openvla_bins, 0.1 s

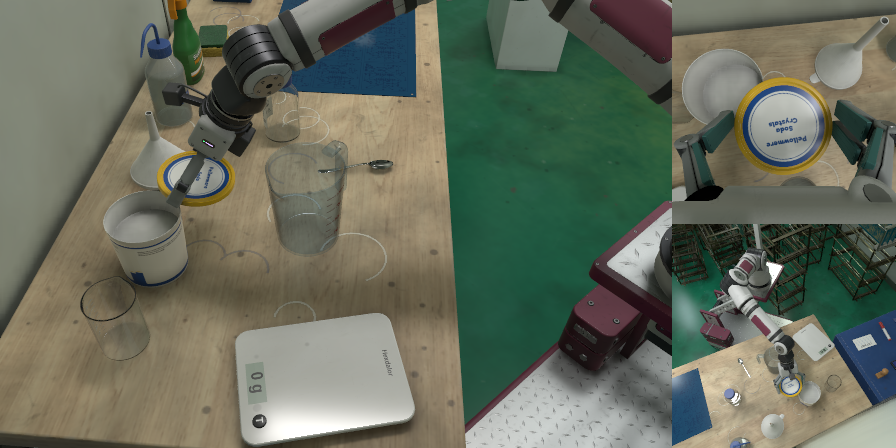R -220 -76 930, -50 50 70, 23 -71 67, 115. Camera 1631, 0 -71 -71

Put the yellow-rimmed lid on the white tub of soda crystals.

121 137 118 129 126 129 224
